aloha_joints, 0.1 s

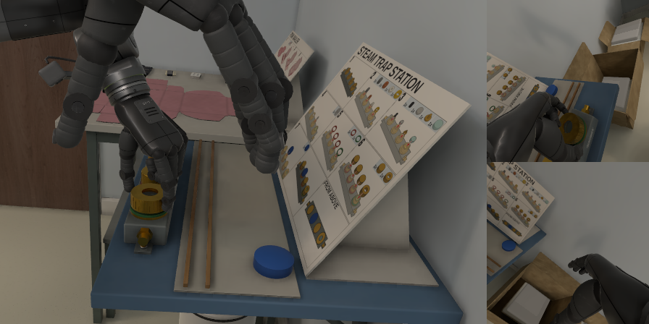R joints 107 60 -56 99 -100 104 -147, 473 -340 282, 0 0 -100, 100 0 0, 96, tips 15 -12 123, 21 106 124, 4 106 125, -13 107 122, -28 104 102. L joints 107 28 -96 113 71 -60 51, 443 -23 63, 0 1 -100, -74 67 1, 41, tips 15 -8 125, 15 -85 126, 6 -43 73, -10 -40 65, -22 -39 57. Torso joints 243. Base. Camera 478 -603 386, 15 90 -41, 99 -12 11
[1.862, 0.480, -1.670, 1.978, 1.248, -1.052, 0.895, 0.43, 0.015, -0.008, 0.125, 0.015, -0.085, 0.126, 0.006, -0.043, 0.073, -0.010, -0.040, 0.065, -0.022, -0.039, 0.057, 1.875, 1.055, -0.977, 1.724, -1.746, 1.813, -2.557, 1.00, 0.015, -0.012, 0.123, 0.021, 0.106, 0.124, 0.004, 0.106, 0.125, -0.013, 0.107, 0.122, -0.028, 0.104, 0.102, 0.243, 0.000, 0.000, 0.000]

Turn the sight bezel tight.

[1.905, 0.356, -1.704, 1.999, 1.124, -1.332, 1.472, 0.42, 0.015, -0.008, 0.125, 0.015, -0.085, 0.126, 0.006, -0.043, 0.074, -0.010, -0.040, 0.066, -0.022, -0.039, 0.059, 1.869, 1.059, -0.978, 1.727, -1.746, 1.808, -2.557, 1.00, 0.015, -0.012, 0.123, 0.021, 0.106, 0.124, 0.004, 0.106, 0.125, -0.013, 0.107, 0.122, -0.028, 0.104, 0.102, 0.245, 0.000, 0.000, 0.000]
